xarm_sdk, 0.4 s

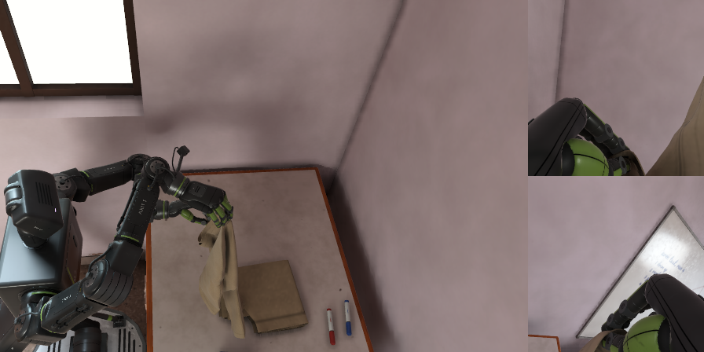R 543 -52 626, 50 -21 -84, 72 -43 54, 0, tips 16 39 125, 22 50 126, 9 52 126, -12 47 122, -28 49 110. L 519 75 407, 77 -45 -45, -64 -50 -58, 0, tips 16 -39 125, 22 -51 126, 5 -49 126, -13 -47 122, -28 -49 109. Base. Camera 399 -751 1673, 20 61 -77, 98 -16 13
right.set_servo_cartesian([542.6, -51.6, 626.0, 146.9, -3.7, 61.4])
right.set_gripper_position(0)
right.move_thumb(15.5, 39.1, 124.6)
right.move_index(21.8, 50.5, 125.7)
right.move_middle(8.6, 51.6, 126.5)
right.move_ring(-12.3, 46.6, 121.9)
right.move_little(-27.9, 48.7, 109.5)
left.set_servo_cartesian([518.9, 75.2, 406.7, -127.8, -42.3, -92.9])
left.set_gripper_position(0)
left.move_thumb(15.5, -38.9, 125.0)
left.move_index(21.8, -51.0, 125.9)
left.move_middle(5.3, -49.0, 125.7)
left.move_ring(-12.8, -46.9, 121.7)
left.move_little(-28.1, -49.3, 109.2)
base.move(0.0, 0.0, 0.0)

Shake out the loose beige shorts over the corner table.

right.set_servo_cartesian([538.9, -34.6, 620.5, 146.6, -3.0, 68.5])
right.move_thumb(20.6, 78.7, 102.4)
right.move_index(18.8, 27.3, 113.8)
right.move_middle(4.6, 37.3, 119.0)
right.move_ring(-12.4, 46.5, 121.9)
right.move_little(-27.8, 48.6, 109.5)
left.set_servo_cartesian([521.7, 125.3, 441.5, -128.0, -24.8, -94.6])
left.move_thumb(20.9, -79.0, 102.5)
left.move_index(18.7, -26.3, 113.9)
left.move_middle(5.0, -37.8, 119.5)
left.move_ring(-12.8, -47.7, 121.7)
left.move_little(-28.0, -50.1, 109.2)
base.move(0.0, -0.1, 0.0)
